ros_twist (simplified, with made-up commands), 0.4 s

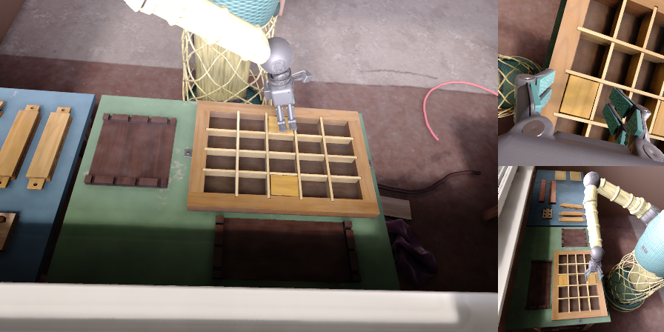R 601 56 74, 7 32 -95, 98 -21 0, 92. Camera 1185 -270 836, -48 19 -86, 21 97 10

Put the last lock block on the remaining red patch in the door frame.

twist: {linear: {x: -0.050, y: -0.027, z: 0.134}, angular: {x: 0.00, y: 0.00, z: 0.00}}
gripper: {position: 0.092}
